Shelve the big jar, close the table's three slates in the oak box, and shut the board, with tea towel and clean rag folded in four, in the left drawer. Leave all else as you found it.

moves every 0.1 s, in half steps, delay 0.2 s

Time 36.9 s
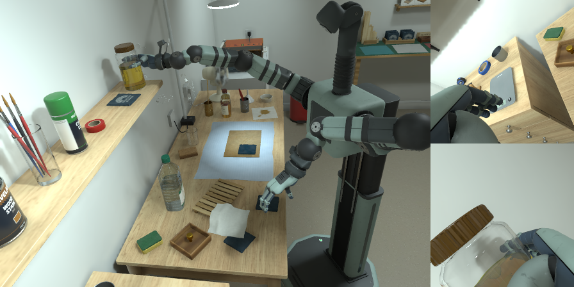C532 R403592563415500448448500585080t512488602i517583605m503581606r489582603e521608590 L531673440500600500595500530080t513510603i518411604m503411605r489410602e607601412

R505506498
R503496499
hold
hold
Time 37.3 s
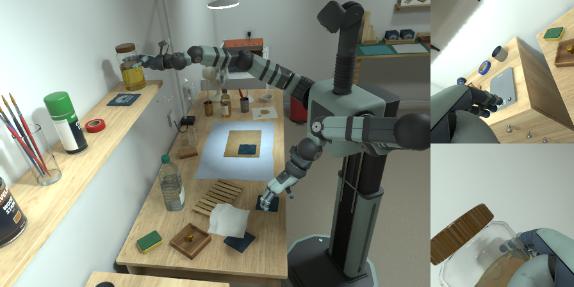C532 R404592563415500448448499585080t513488602i518583605m503581606r489582603e521608590 L531673440499600500595501530080t513510603i518411604m503411605r489410602e607601412

hold
hold
hold
hold
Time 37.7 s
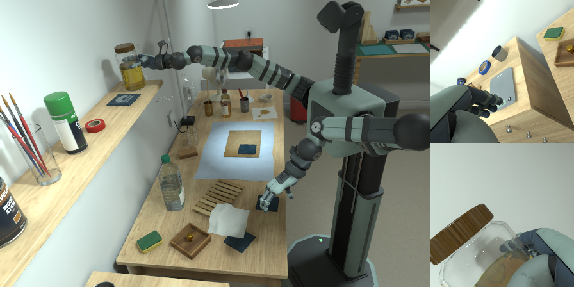C532 R403592563415501448448499585080t513488602i518583605m503581606r489582603e521608589 L531673440500600500595500530080t513510603i518411604m503411605r489410602e607601412

hold
hold
hold
hold
